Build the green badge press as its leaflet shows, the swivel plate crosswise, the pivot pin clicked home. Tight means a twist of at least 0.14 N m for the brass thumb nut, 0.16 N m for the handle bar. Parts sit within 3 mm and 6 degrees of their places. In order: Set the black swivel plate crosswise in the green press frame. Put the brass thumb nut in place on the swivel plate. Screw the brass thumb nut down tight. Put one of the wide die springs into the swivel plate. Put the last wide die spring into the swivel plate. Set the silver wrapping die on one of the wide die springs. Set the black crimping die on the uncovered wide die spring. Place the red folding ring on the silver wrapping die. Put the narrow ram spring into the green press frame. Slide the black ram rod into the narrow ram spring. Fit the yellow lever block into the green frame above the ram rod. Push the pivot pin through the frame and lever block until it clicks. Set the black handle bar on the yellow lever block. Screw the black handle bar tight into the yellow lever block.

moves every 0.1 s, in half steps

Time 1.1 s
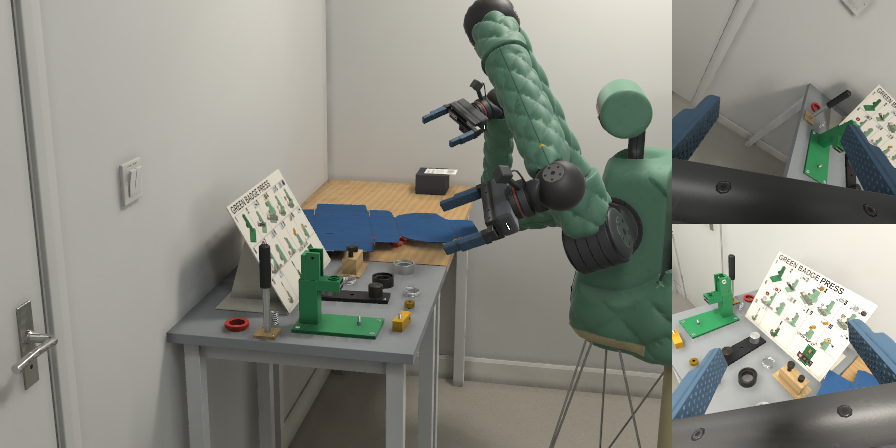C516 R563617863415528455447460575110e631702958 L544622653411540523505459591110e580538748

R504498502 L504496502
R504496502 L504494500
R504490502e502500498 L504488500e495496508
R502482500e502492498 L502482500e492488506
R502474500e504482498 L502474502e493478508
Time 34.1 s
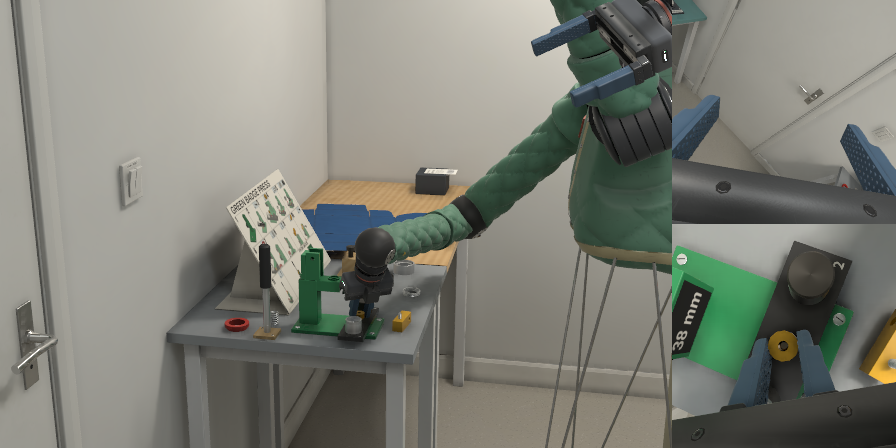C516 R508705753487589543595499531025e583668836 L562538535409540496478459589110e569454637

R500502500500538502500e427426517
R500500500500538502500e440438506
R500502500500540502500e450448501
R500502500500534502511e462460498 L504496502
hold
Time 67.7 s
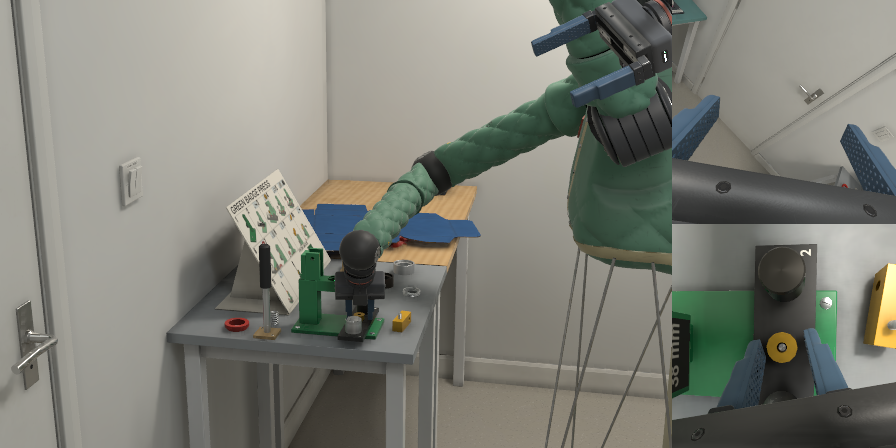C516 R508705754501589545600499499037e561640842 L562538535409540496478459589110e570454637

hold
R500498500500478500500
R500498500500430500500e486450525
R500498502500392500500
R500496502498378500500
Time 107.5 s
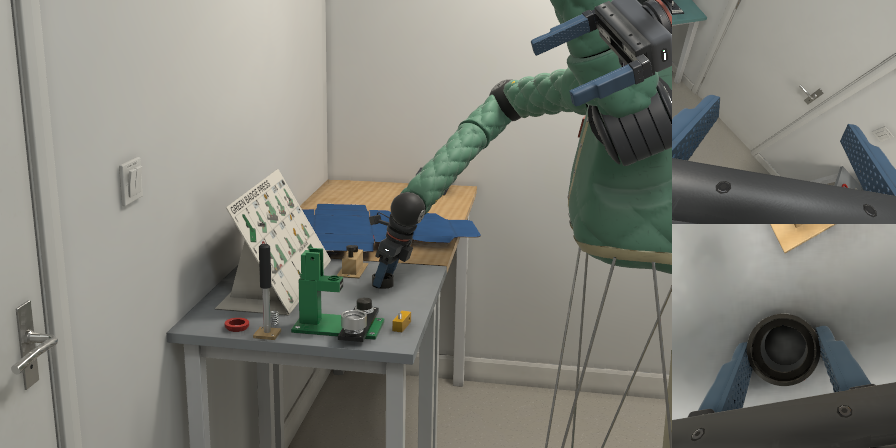C516 R525711828471594516548500588057e620602899 L562538536409540496478459589110e570454636

hold
hold
hold
hold
R500480498
R500462498
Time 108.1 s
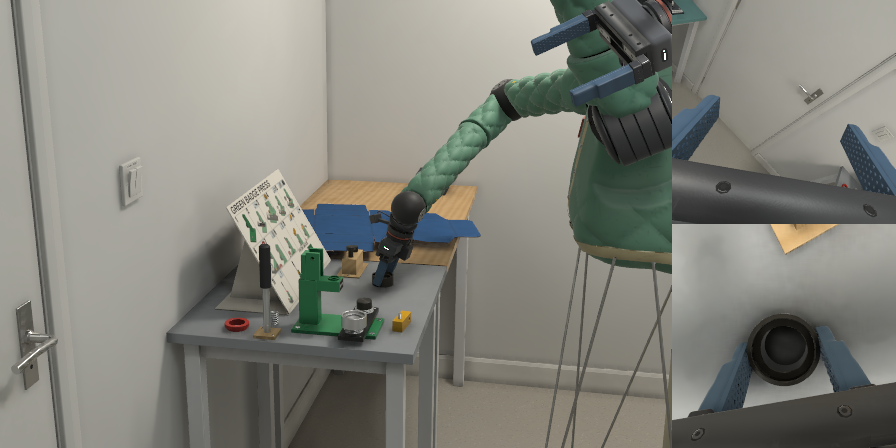C516 R525709828471594516548500588057e620601900 L562538536409540496478459589110e570454636

R499452488500498500500
R496450472500494500500
R489460449500488500500e465496490
R485472427500482500500e445502481
R480480407500476500500e430508474
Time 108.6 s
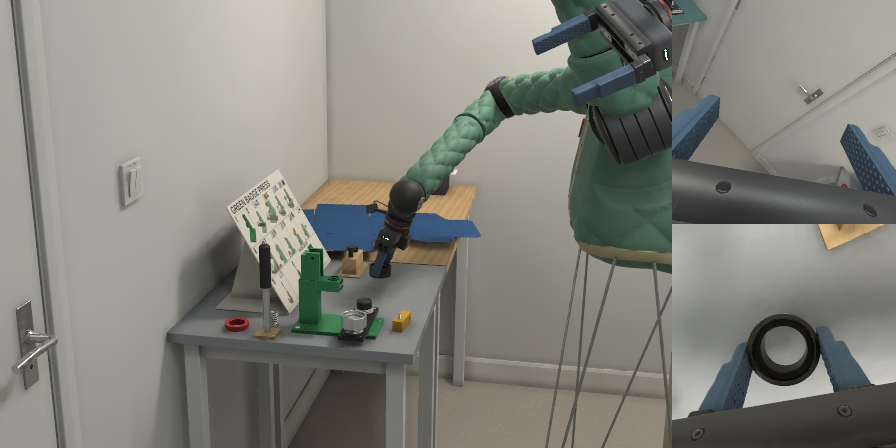C516 R522700816469594513539500592057e615599899 L562538536409540496478459589110e570454636

R478480399500476500500e424512469
R477478393500474500500e419514463
R479476391500474500500e417514459
R481476397500474500500e421510459
R479476393500474502500e417510453
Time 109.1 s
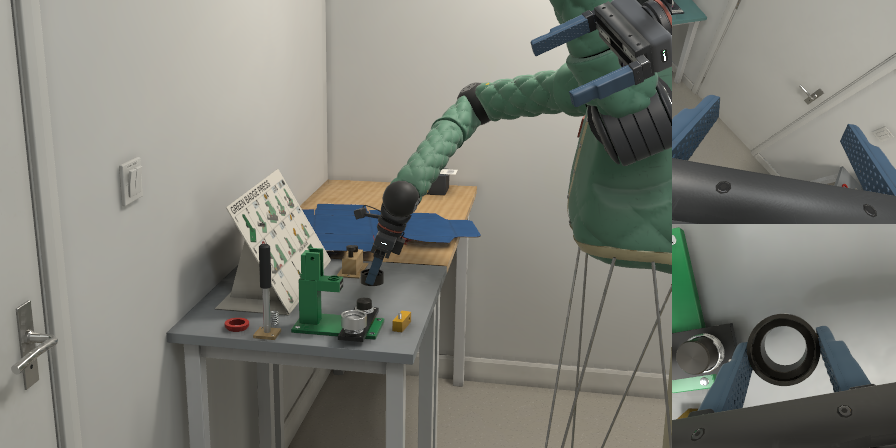C516 R516695789468594506516500599057e596602890 L562538535409540496478459589110e570454636

R479478397500474502500e419506451
R480482405498476500500e425504451
R485488423498480500500
R490498442500486500500
R496512466500492500500
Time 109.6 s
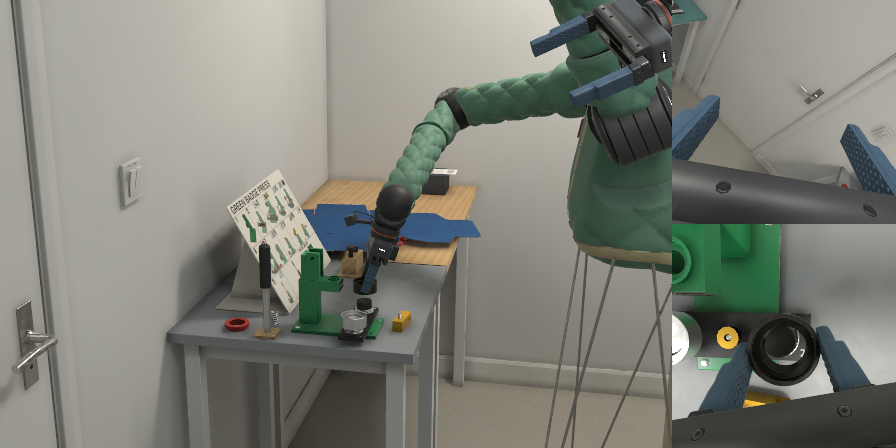C516 R511693770467594500500500600057e579604879 L562538535409540496478459589110e570454636

R499520486
R502516496498498502500
hold
hold
hold
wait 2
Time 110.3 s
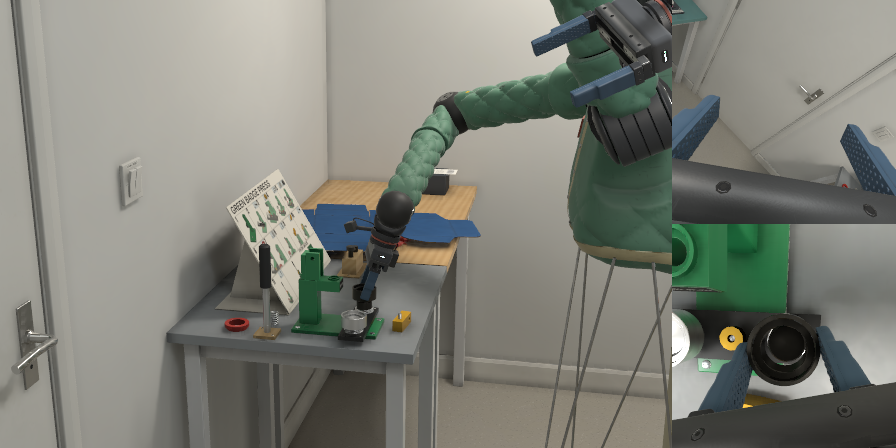C516 R511697767467594499498501600057e578607878 L562538535409540496478459589110e570454636

R502496504
hold
hold
hold
R504502500502500500500
R504510500
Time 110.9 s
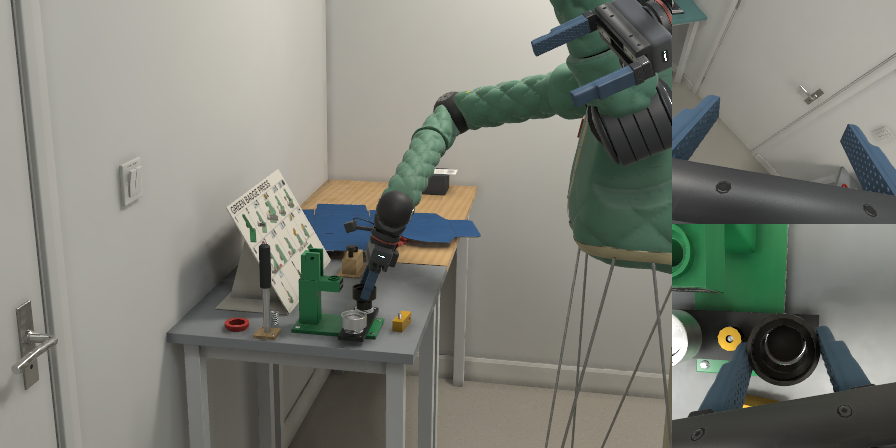C516 R511697768467594499498500600057e578607878 L562538535409540496478459589110e570454636

R502514500e491506491
R502514500e494506492
R502514502e496508494
R504514502e496510492
R502506502
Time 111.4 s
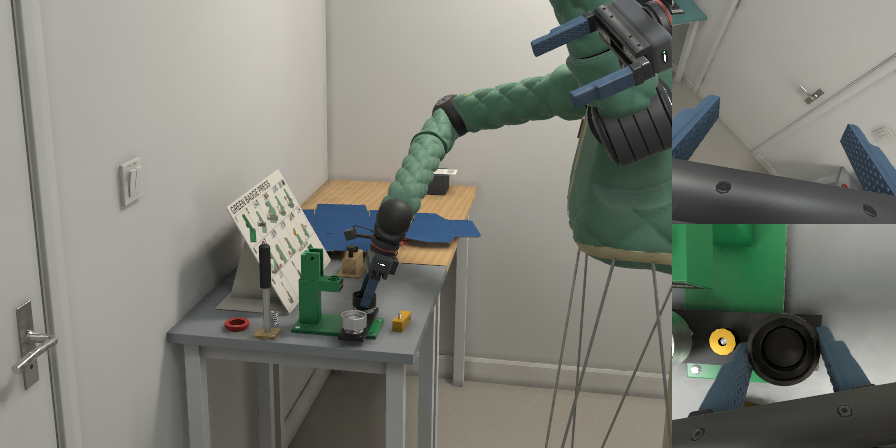C516 R511702768467594500498500600057e578609877 L562538535409540496478459589110e570454636

hold
hold
hold
R504498500500500500514
hold
hold
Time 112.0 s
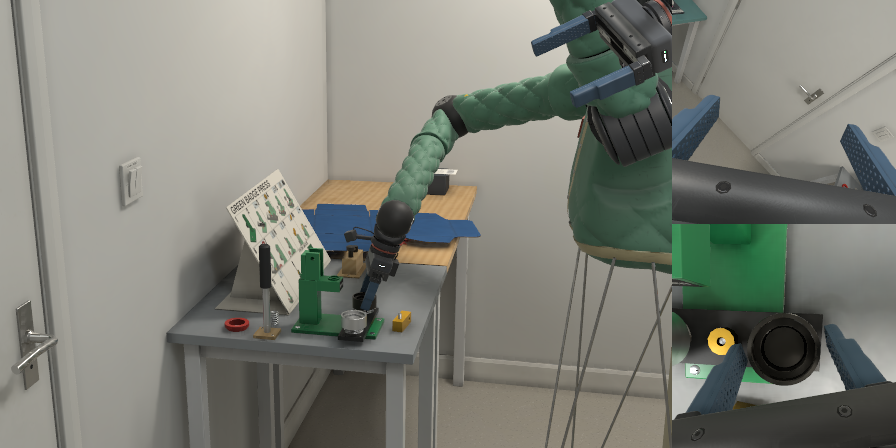C516 R511702768467594500498500600071e577609876 L562538535409540496478459589110e570454636

hold
R504488502
R506470502
R506448506
R503434510500498500500e503462514
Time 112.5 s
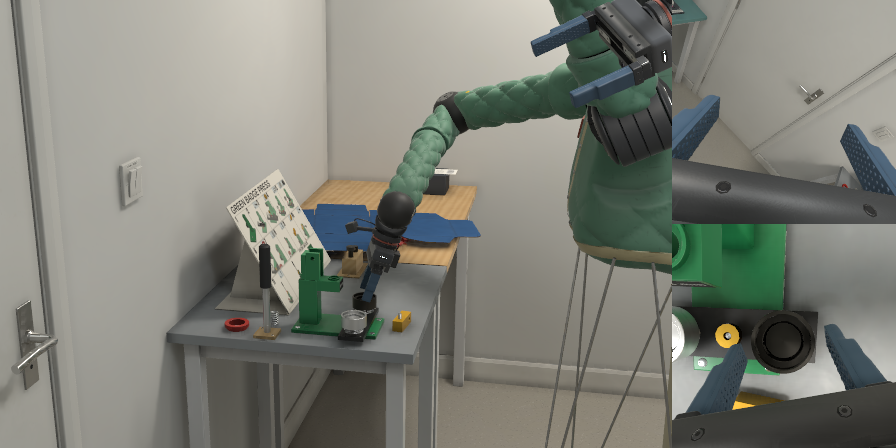C516 R512695768467594500498500600071e578607878 L562538535409540496478459589110e570454636

R491420521500494500509e505448518
R476416532500492500500e509440521
R465410542500490498500
R459408547502488498500
R453412543502486498500
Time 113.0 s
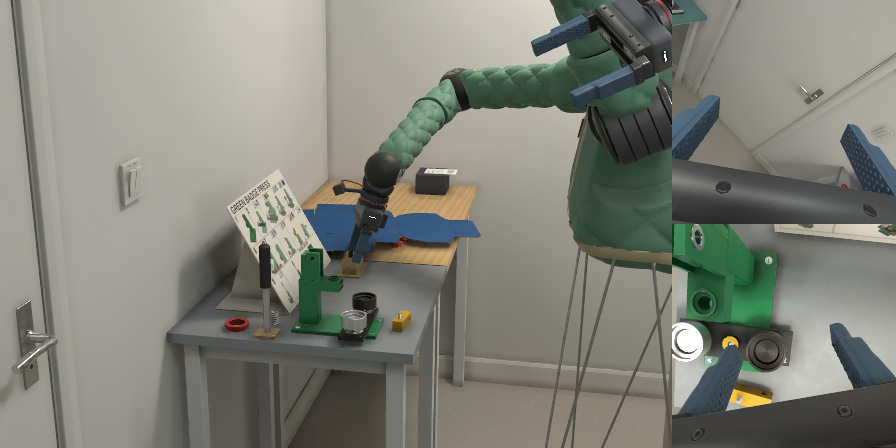C516 R504673778468595497489499599080e582591884 L562538535409540496478459589110e570454636

R440412536502482498500
R429424521502478498500e484452495
R414438503502474496500e458458475
R405456486502470496500e441472460
R400474470502468496500e433490450
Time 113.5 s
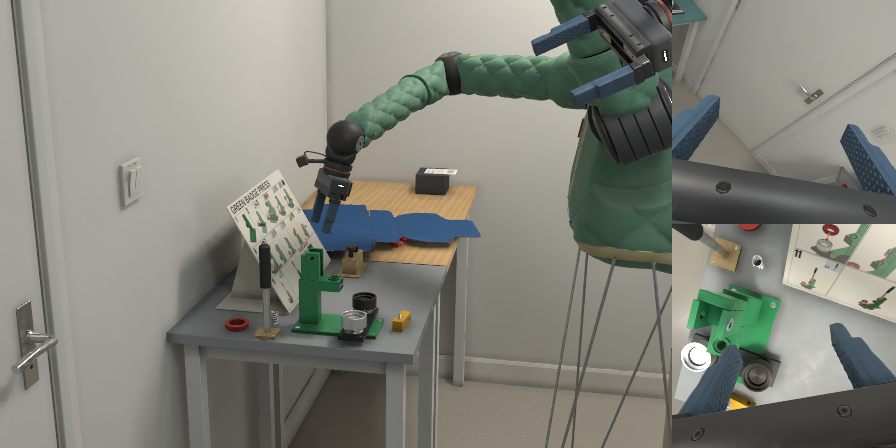C516 R483658780472596492467499594080e577580881 L562538535409540496478459589110e570454636

R399486460502466496500e424498439
R401494454502466496500e419506429
R401496452502468498500e421510425
R403498454500468498500e423510421
R407502456500468498500
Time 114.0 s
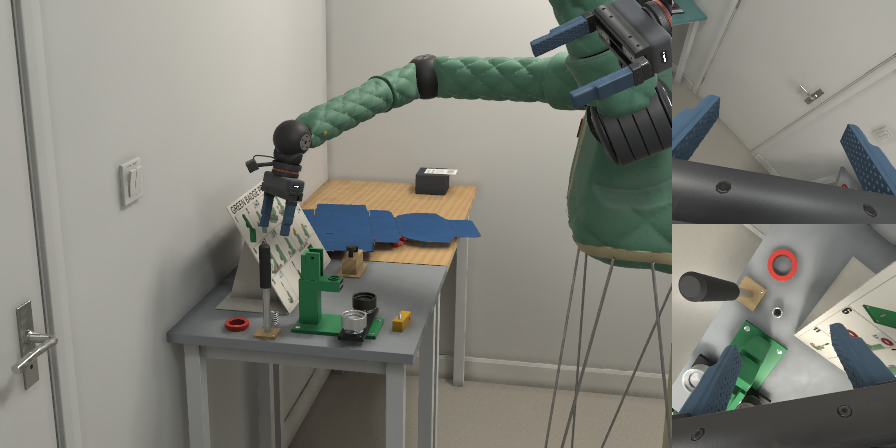C516 R456657768480597485440500580080e558580865 L562538535409540496478459589110e570454636

R411508460502470498500
R426524465502476498500
R444544471502482500500
R463568480500490500500
R481590487500496502500
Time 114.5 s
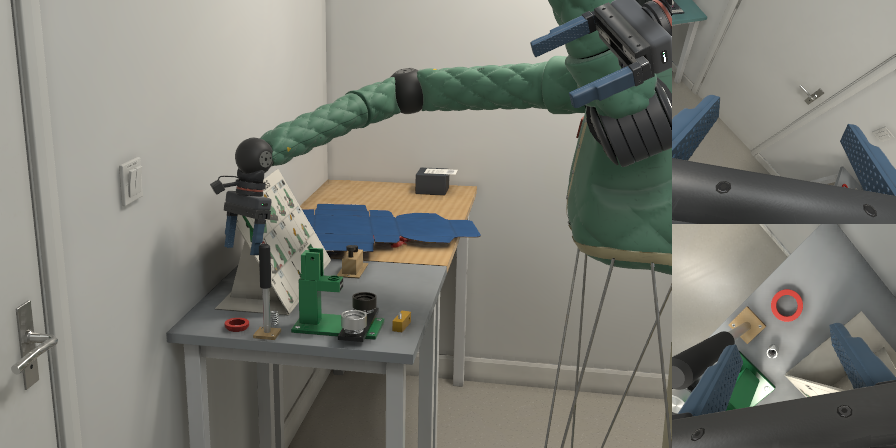C516 R439669760485597483428501569080e545587848 L562538535409540496478459589110e570454636

R490602493
R496606492
R496610492
R495608490e487564453
R496594492500500500500e489556455
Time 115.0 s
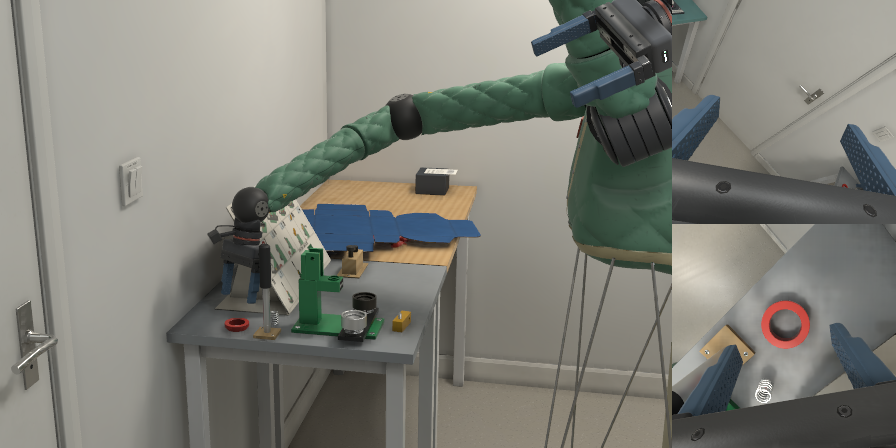C516 R437697757484597483427500569080e543602840 L562538535409540496478459589110e570453636

R498566496
R500540500
hold
hold
R504496502
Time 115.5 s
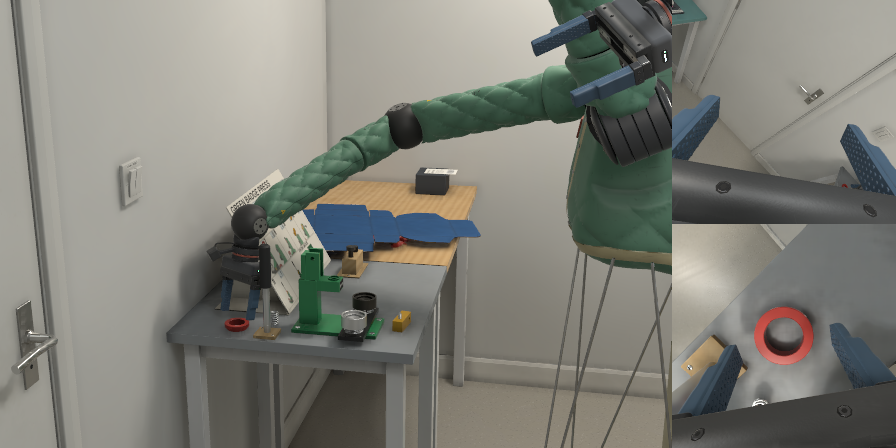C516 R436705757484597483427500569080e542607836 L562538535409540496478459589110e570453636

hold
R502498500
R502500500
R500510498
R500520496
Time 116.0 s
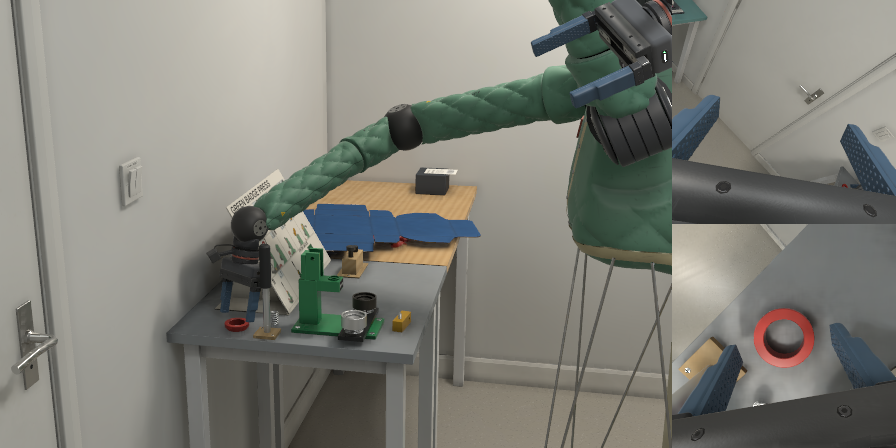C516 R436707757484597483427500569080e542608836 L562538535409540496478459589110e570453636

R500526496498500502500
R500522498
R500512502
R502504500
hold
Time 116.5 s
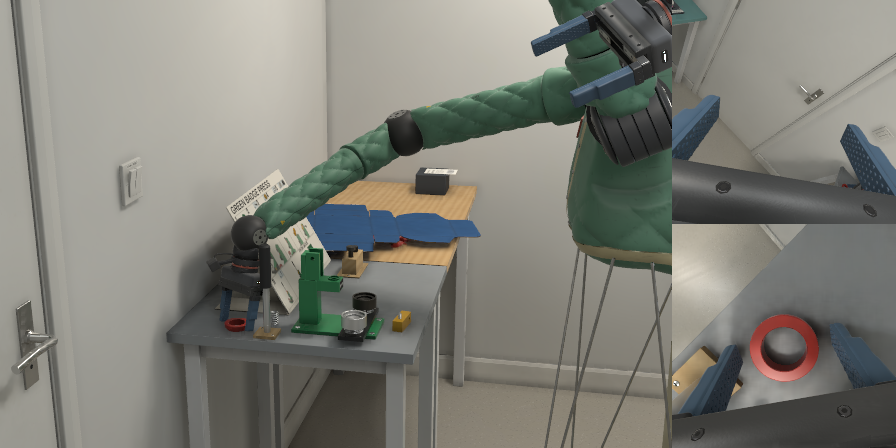C516 R436711756483597482427500569080e542611834 L562538535409540496478459589110e570453636

R504496502500500500460
R502496502500500500460
R502496502500500500460
R502498500500500500460
R504498502500500500490
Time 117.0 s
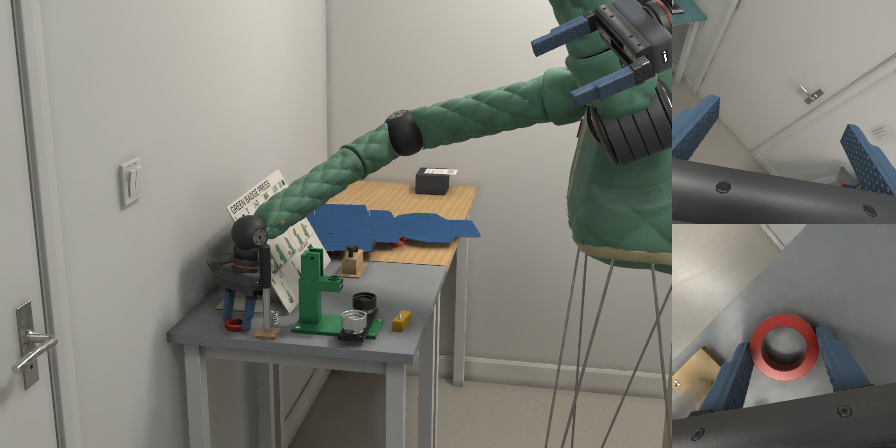C516 R436711756483597483427500569057e542611834 L562538535409540496478459589110e570453636

R504498502500500500490
R502498502500500500490
hold
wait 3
R504476502
R504452502
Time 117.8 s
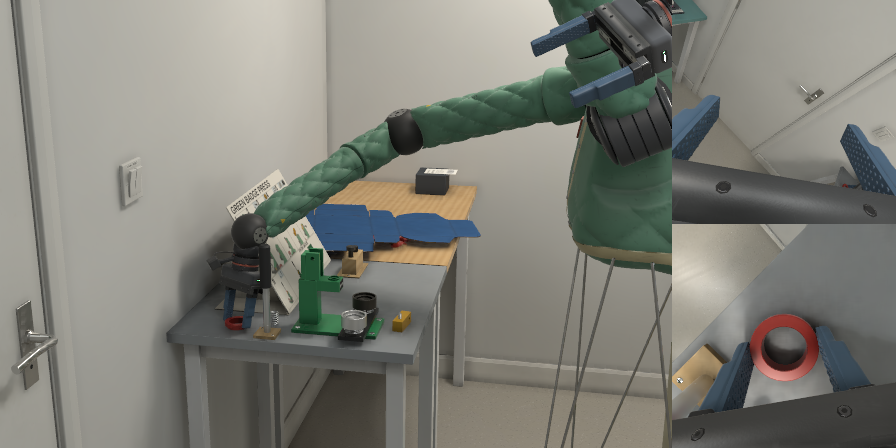C516 R436710756484597483427500569057e542611834 L562538535409540496478459589110e570453636

R504422504
R506402506
R508390507
R511384511e499440522
R513382511e499440520
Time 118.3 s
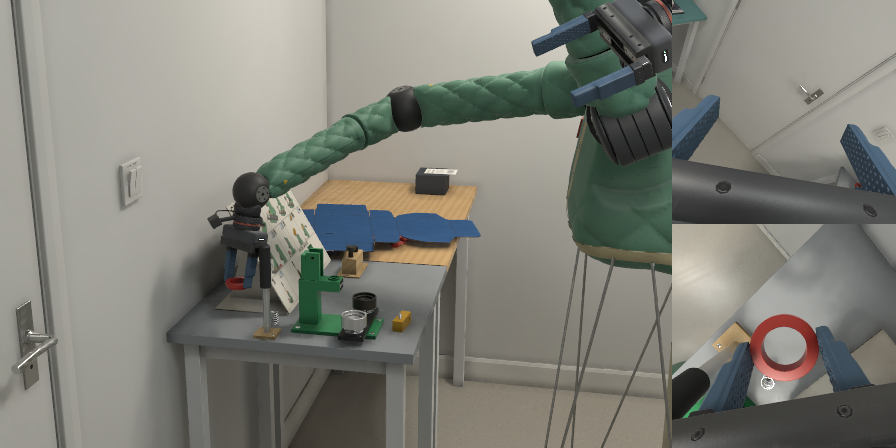C516 R438683758483597483428500569057e543597842 L562538535409540496478459589110e570453636

R515384511
R524386504500504500500
R536394500500510500500
R542414493500514500500
R545434489500514498500
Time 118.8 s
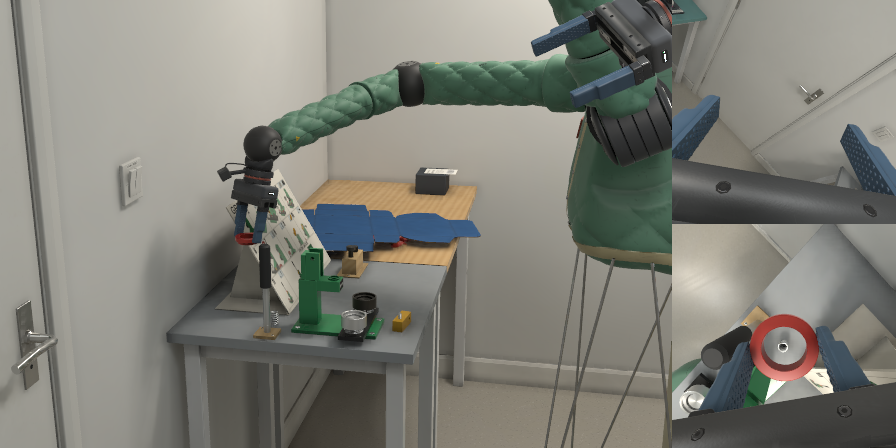C516 R445658758482597484433499574057e547582851 L562538535409540496478459589110e570454636

R549452487500516498500
R555456484500518500500
R573462479500524500500
R594466472500532500500e511476515
R606478469500536500500e511478515
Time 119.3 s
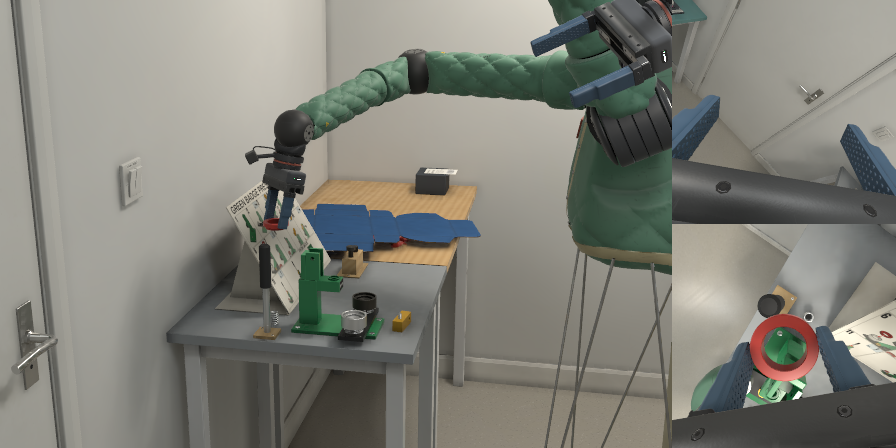C516 R463648752478597489451499587057e551575857 L562538535409540496478459589110e570454636

R610492467498538500500
R610514469498536498500
R602530469500534498500
R591554474500530498500e493530490
R577574477500526500500
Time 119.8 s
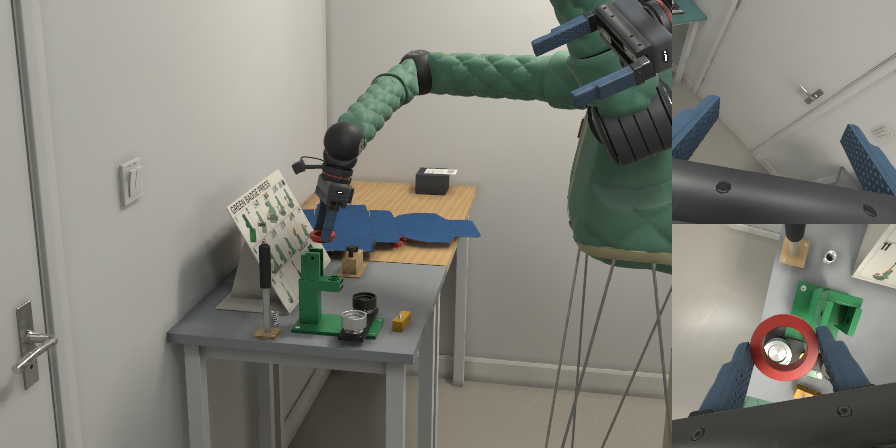C516 R487654744476597494477500597057e553576859 L562538535409540496478459589110e570454636

R565594482500522500500
R551598485500518500500
R547604487500514500500e493566482
R543600489500512500500e495564482
R538590492500512500500e497562482
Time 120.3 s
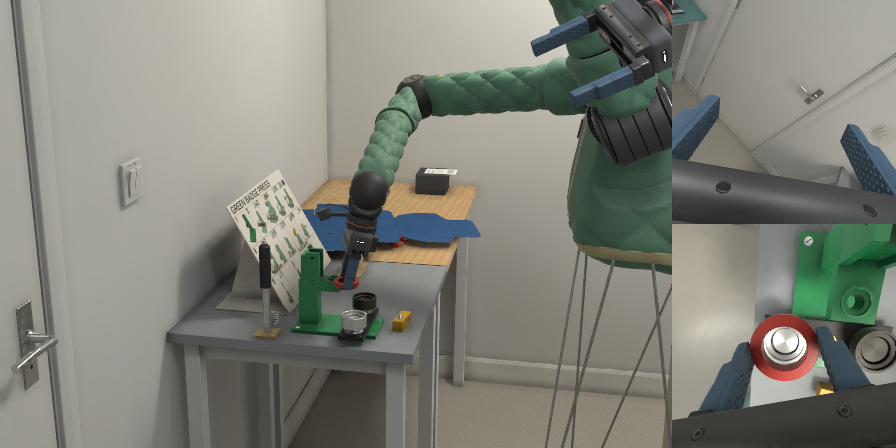C516 R501682739476597499493500600057e551592856 L562538535409540496478459589110e570454636

R530580494500510500500e499556484
R518562497
R510544499
R504520500
R504506502
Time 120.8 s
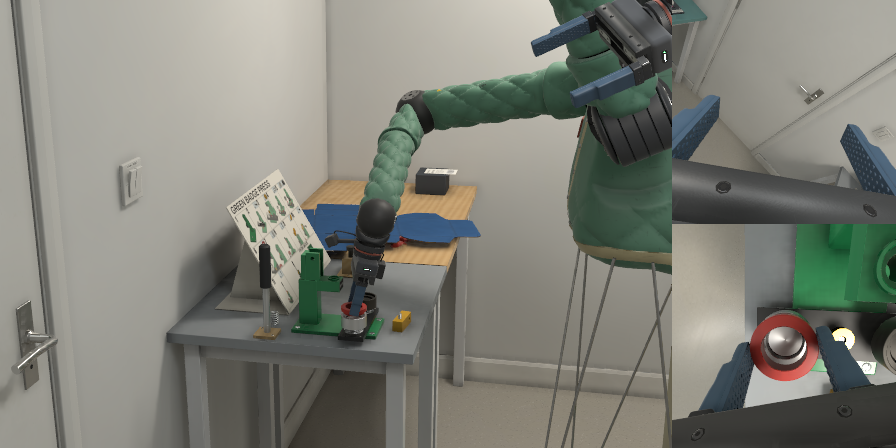C516 R504695738476597500497500600057e552602853 L562538535409540496478459589110e570454636

hold
hold
R500502500498502500500
R500508500
R502512500
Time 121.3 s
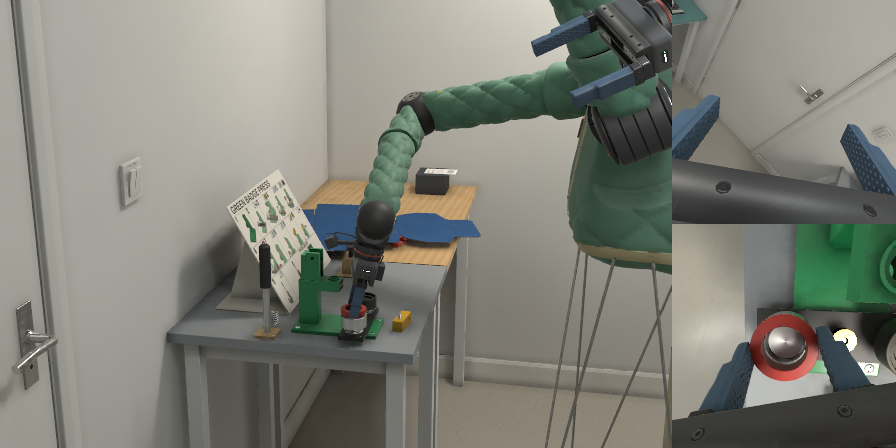C516 R504696738476597499498500600057e552603853 L562538535409540496478459589110e570454636

R502510502
R502506502
hold
hold
R504500502500500500514
hold
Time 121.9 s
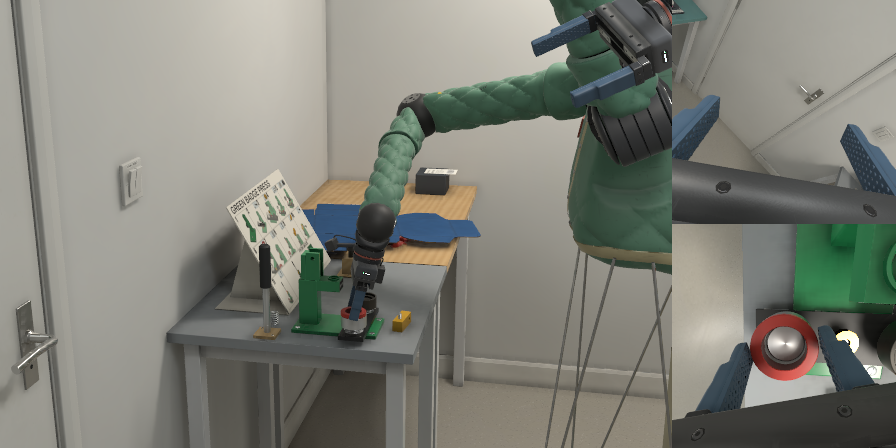C516 R504698738476597499498501600070e552604853 L562538535409540496478459589110e570454636

hold
hold
R502486500
R506468502
R504448500500498502500e494470502
R500432496500498500500e490460501
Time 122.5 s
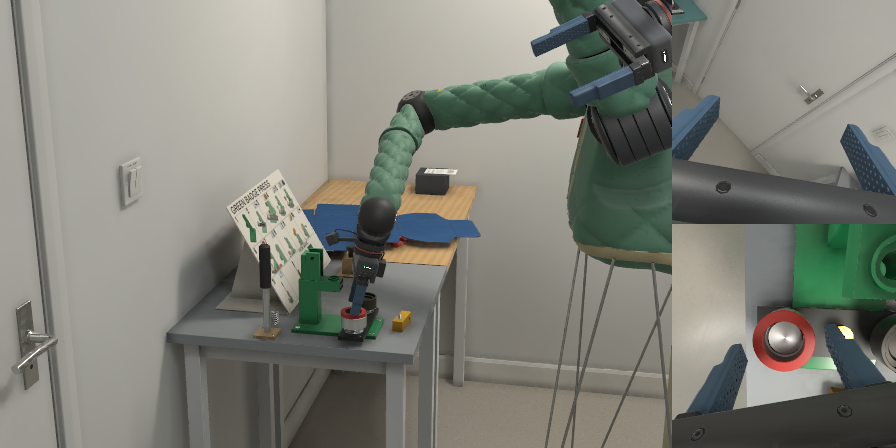C516 R504694739476597499498500600071e552601854 L562538535409540496478459589110e570454636

R487418487500496498474e483454491
R473412478502492498500e477452481
R458406471502490498500e470446472
R456406469502488496500e470448468
R454412473502486496500e474452472
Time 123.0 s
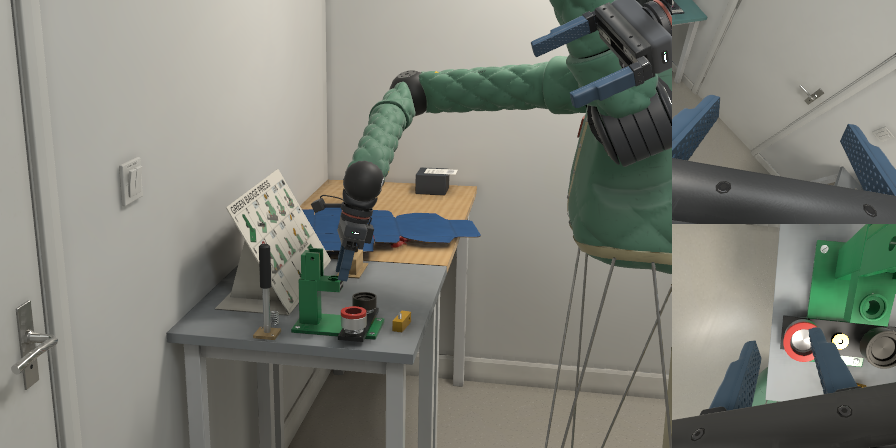C516 R496671732478598498490499600045e546587850 L562538535409540496478459589110e570454636

R449420481502484496500e478454475
R446446497502480494500
R447474513504476494500
R444508532504474494500
R443538548503470492500
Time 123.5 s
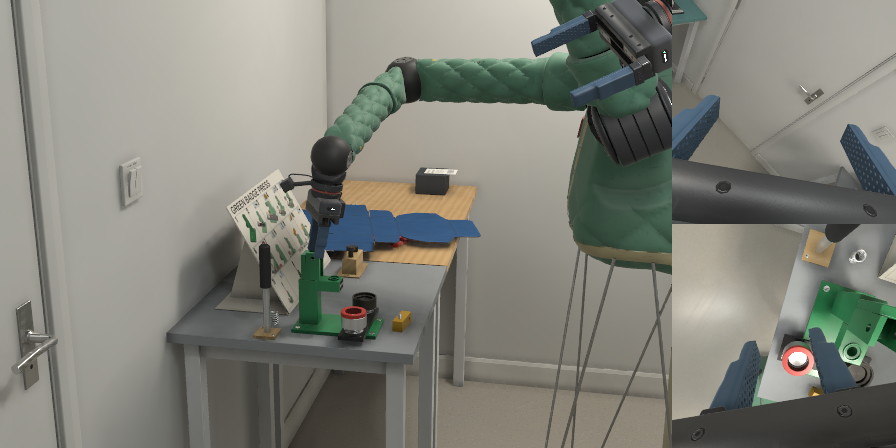C516 R482660733484599497471498596045e543580846 L562538535409540496478459589110e570453637

R446558560503470490500
R450566563503470492500
R450570563504470494500
R454570561504470494500
R454570563505470492500
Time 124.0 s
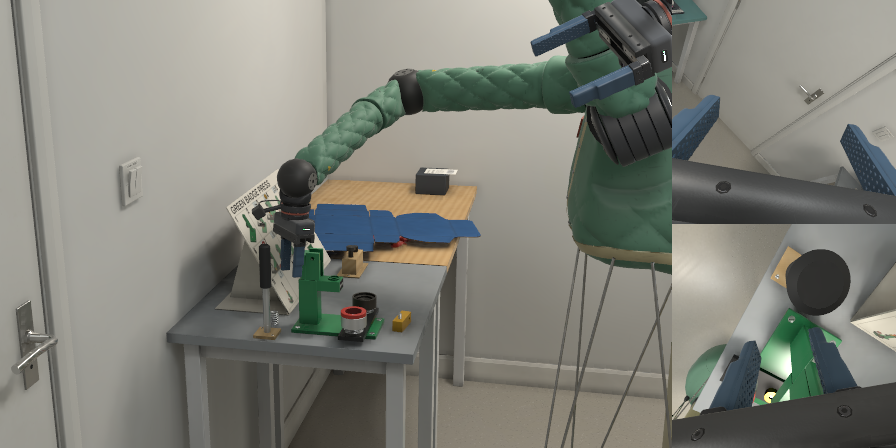C516 R468677748493600497446499584045e545588848 L562538535409540496478459589110e570453636

R452572565505468492500
R456570559504472494500e490536477
R463572548502478496500e490538475
R476570536502484496500
R489558519
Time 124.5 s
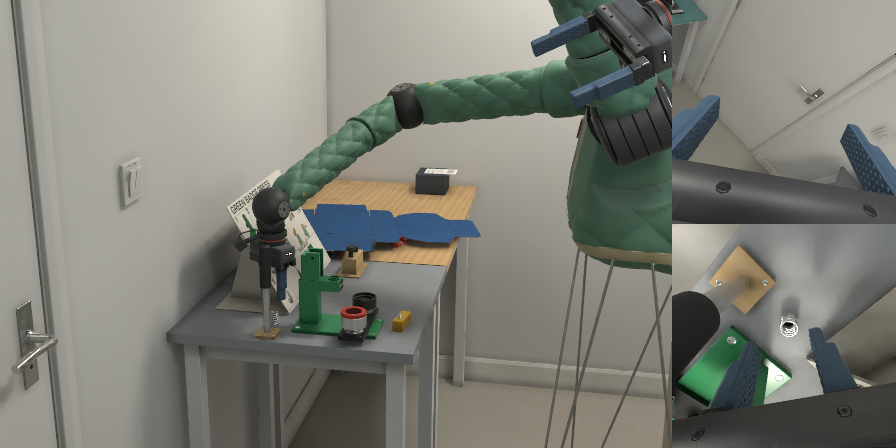C516 R457697762500600499429501570045e544597844 L562538535409540496478459589110e570454636

R498536506
R500512502
R502500502
hold
hold
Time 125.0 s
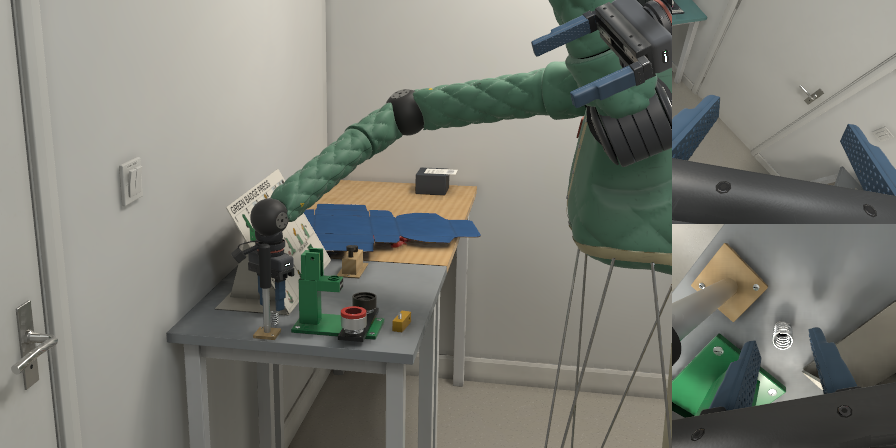C516 R457702763500600499428500570045e544599843 L562538535409540496478459589110e570454636

R504498502500512500500
R506498502500526500500
R508498501500534500500
R508496501502534500500
R506496502502522500500
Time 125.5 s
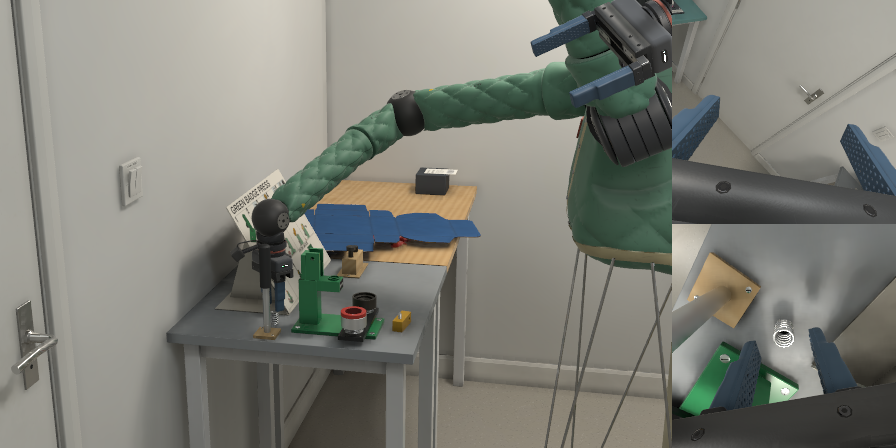C516 R457702763500600500442500581045e544600843 L562538535409540496478459589110e570454636

R504496502500508502500
hold
hold
R502508500
R500518500500500498500
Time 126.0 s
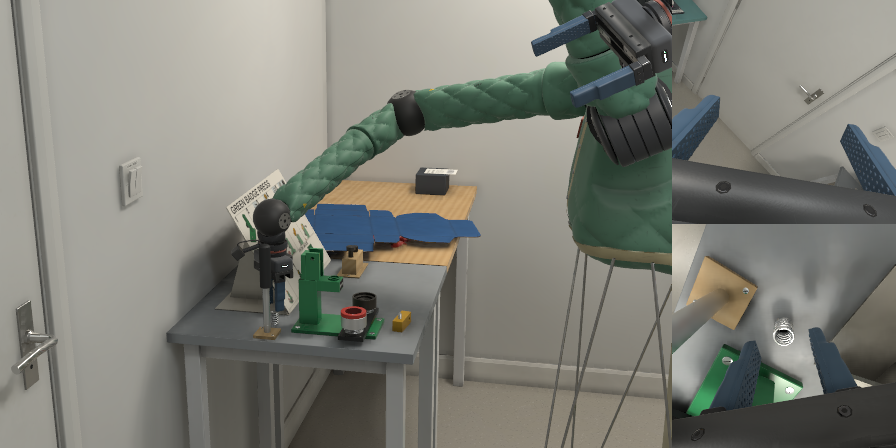C516 R458703763499600500447500585045e544600843 L562538535409540496478459589110e570454636

R502526500
R500526500
R502526502
R502520502
R504512502
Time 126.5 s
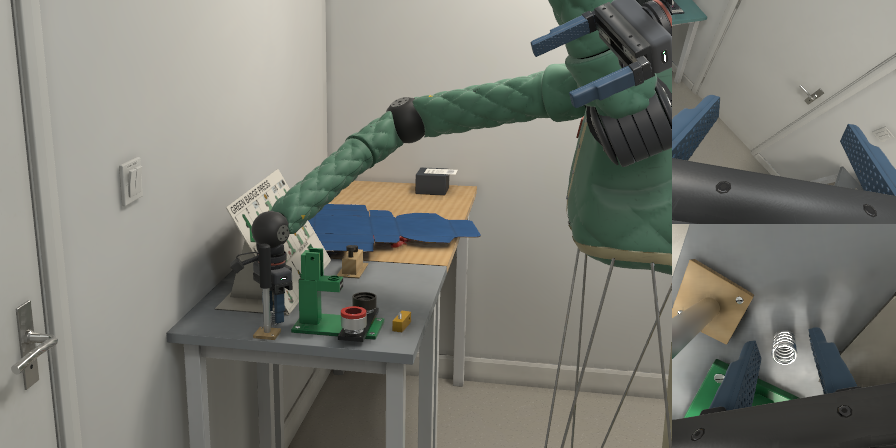C516 R458710763501600500447500585045e544605841 L562538535409540496478459589110e570454636

hold
hold
R502496500498500500460
R502496500500500500460
R502498502500500500460
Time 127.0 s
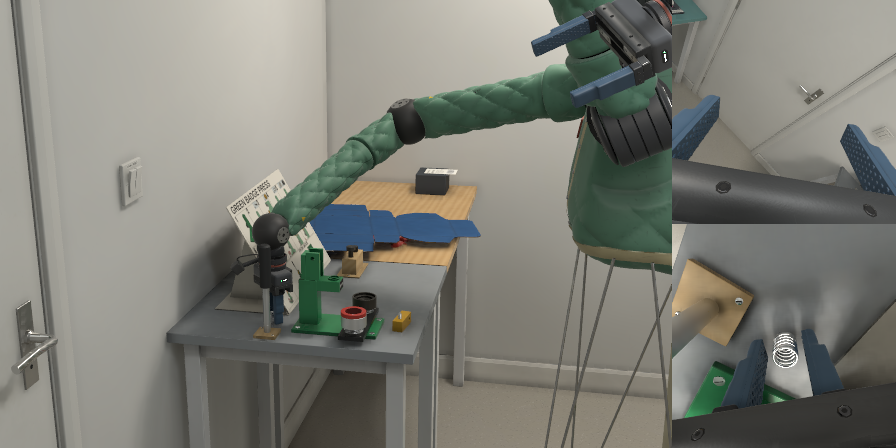C516 R458711763501600500447501585022e544605841 L562538535409540496478459589110e570454636

R502496502500500502478
hold
hold
hold
R502478502
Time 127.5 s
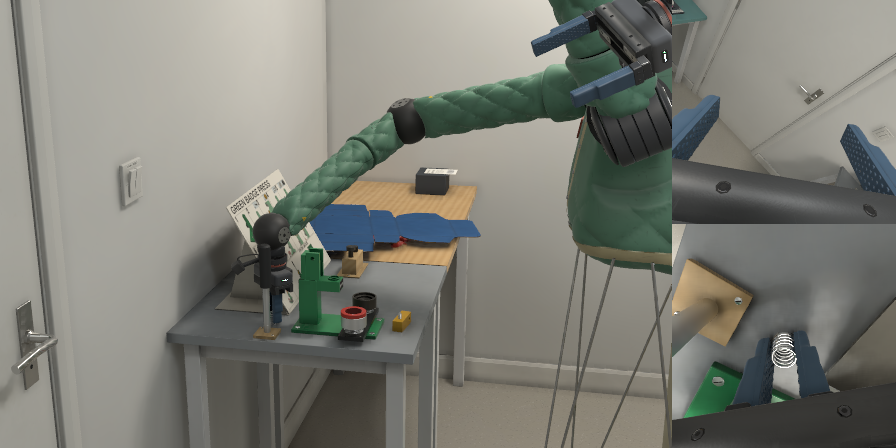C516 R458711763500600500447500585020e544605841 L562538535409540496478459589110e570454636

R502454502
R502424506
R505406512e499452516
R503390518
R505388522500500498500
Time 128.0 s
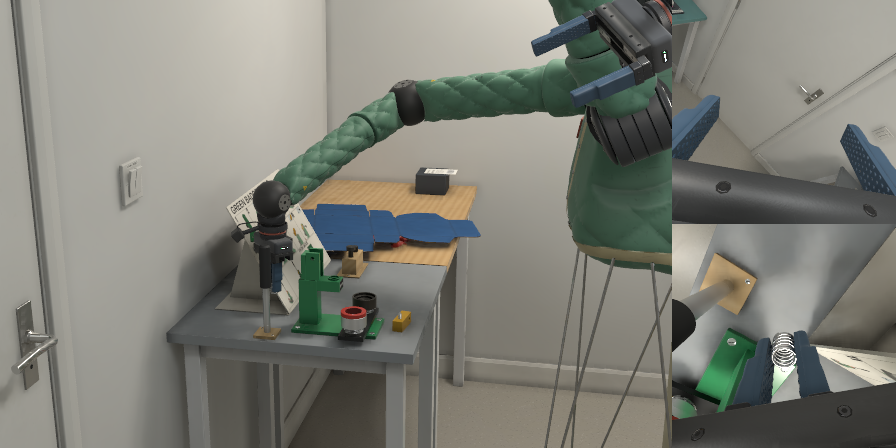C516 R458689765499600500447500585020e545594847 L562538535409540496478459589110e570453636

R506386524
R505390522
R503388522
R505388522e509446517
R508386524e509444515 Le485506509
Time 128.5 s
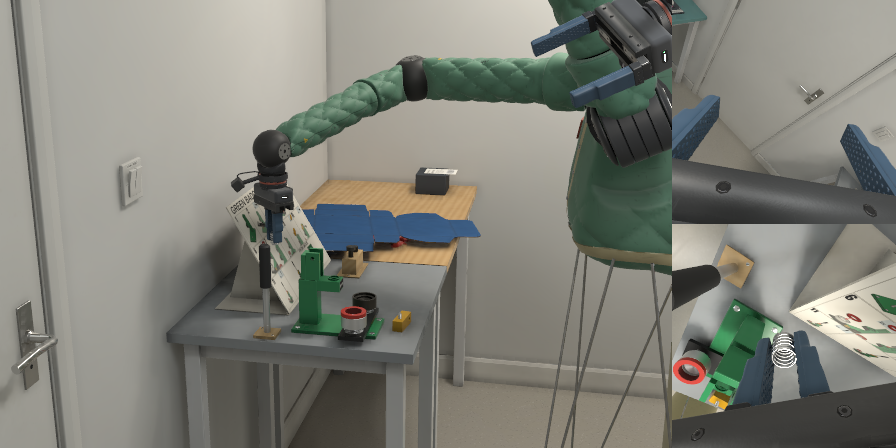C516 R459660771500600500447500585020e549579855 L562539535409540496478459589110e570454636

R512384523500502500500
R523396517500508500500
R541414513500516498500
R562430504500526498500
R576452499500532500500
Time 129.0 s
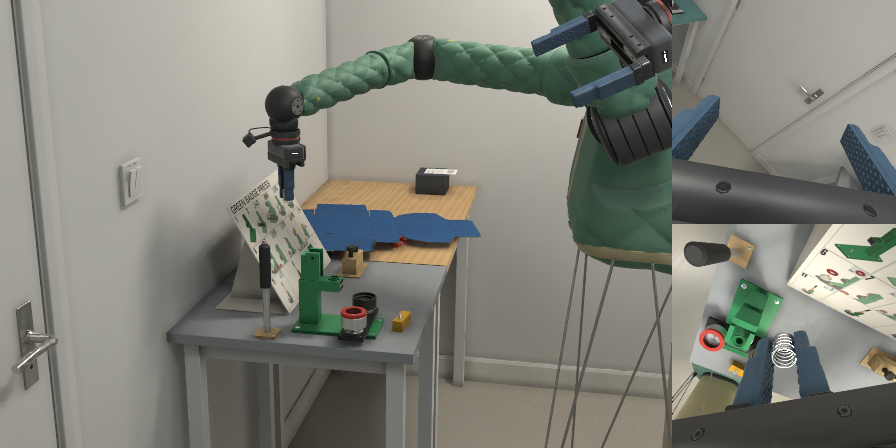C516 R469638773500600500460500592020e556567862 L562538535409540496478459589110e570454636

R578474495500530500500
R568490494500528498500e515492515
R569504488500530498500
R573516483500532500500
R573534477500530500500
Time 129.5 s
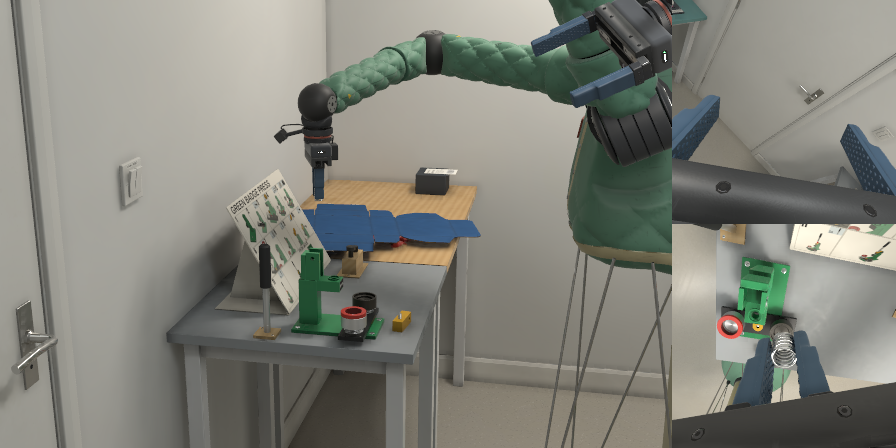C516 R487638770500600500486500599020e562564869 L562538535409540496478459589110e570454636

R562554474500526500500
R540576469498516500500
R522592465498510498500e475550478
R508602465e466554464
R500602466e466554462
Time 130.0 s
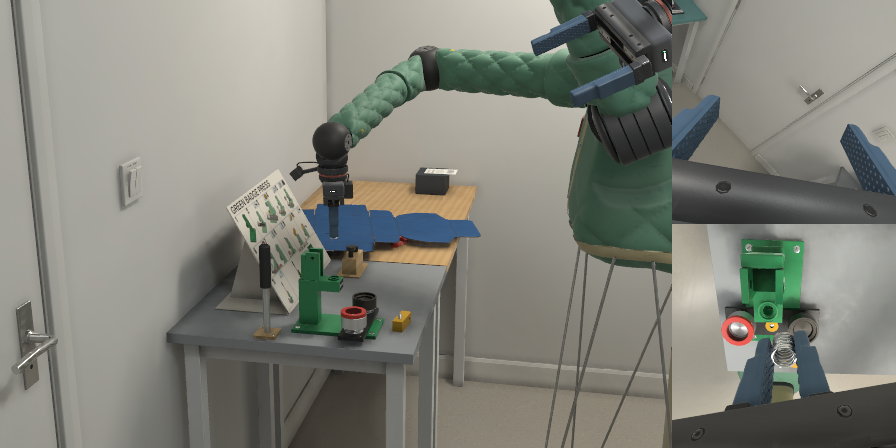C516 R494661761501600500498500600020e559574866 L562538535409540496478459589110e570453636

R498594472
R499574478
R501556490500500502500
R504540496
R504522500
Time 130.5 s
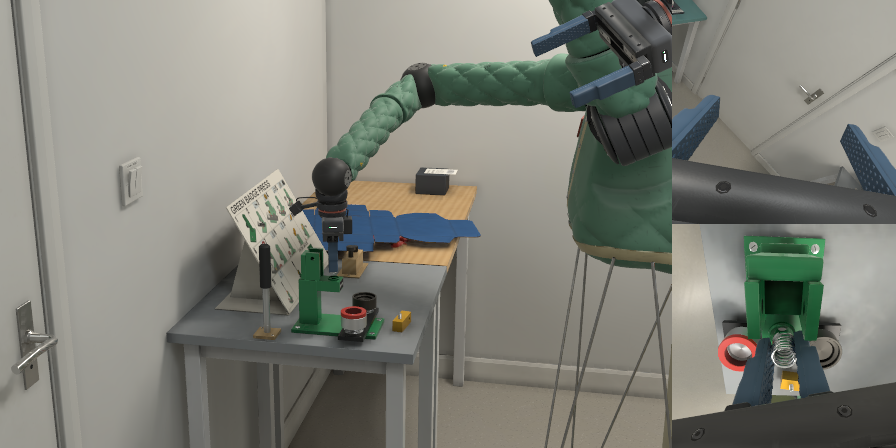C516 R493678757501600500498500600020e555585861 L562538535409540496478459589110e570453636

hold
hold
hold
R500498500
R502500498500500502500
R502506498
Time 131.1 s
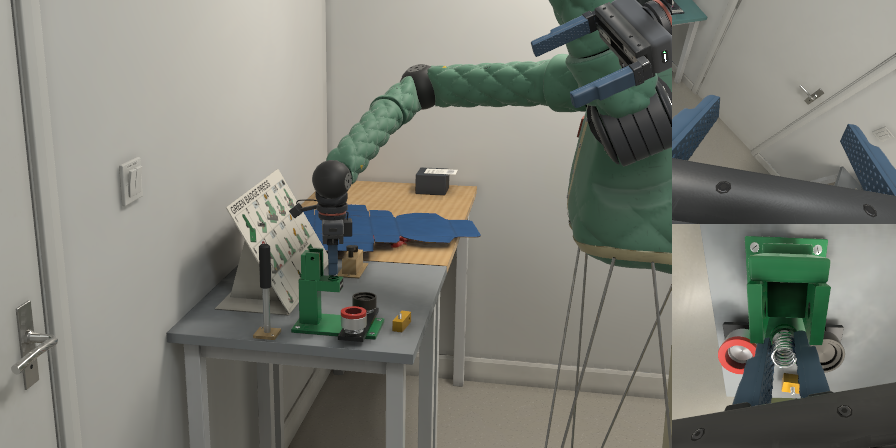C516 R493679756500600500497500600020e554586860 L562538535409540496478459589110e570454636

R504512500
R502510502
hold
hold
hold
R502498502500500500514
